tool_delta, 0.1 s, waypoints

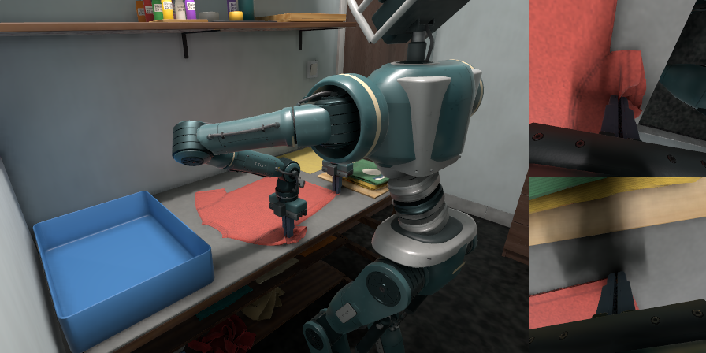R 262 554 1125, 3 100 -1, 69 -3 -72, 2. L 53 550 833, 2 100 0, 69 -2 -72, 2. Base. Camera 570, -1 40 92, 100 4 0

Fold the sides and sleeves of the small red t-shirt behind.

R500496488496500501501 L500491470493500500498 B500500500
